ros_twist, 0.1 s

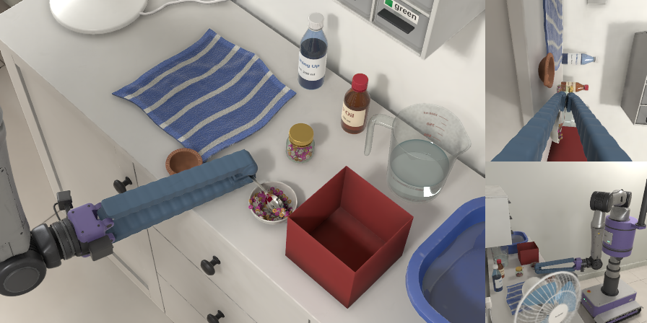R 876 181 47, 94 -32 -8, 5 -11 99, 0. Camera 293 -381 1191, 42 40 -81, 68 -74 -1

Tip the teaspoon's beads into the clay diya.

twist: {linear: {x: 0.018, y: 0.027, z: 0.035}, angular: {x: -0.16, y: 0.01, z: -0.07}}
gripper: {position: 0.000}
